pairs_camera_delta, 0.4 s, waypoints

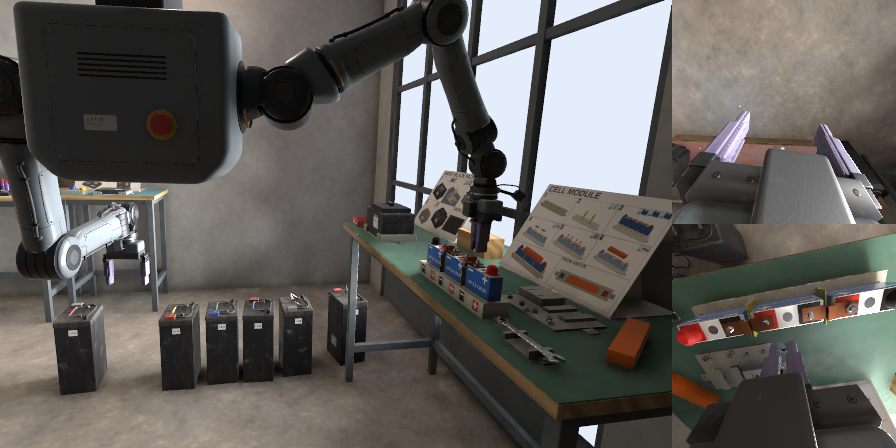R 361 57 1018, -3 98 19, -21 -19 96, 12. L -643 173 1242, -4 98 19, 100 2 7, 94. Base. Camera 1175, 3 -98 -19

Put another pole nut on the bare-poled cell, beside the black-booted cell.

R: position x=-40 y=-26 z=+29 rotation rx=+0.0 ry=+0.5 rz=+0.1 grip=-12 | L: position x=+0 y=+0 z=+0 | base forward=+1 left=+0 turn_left=+0.0
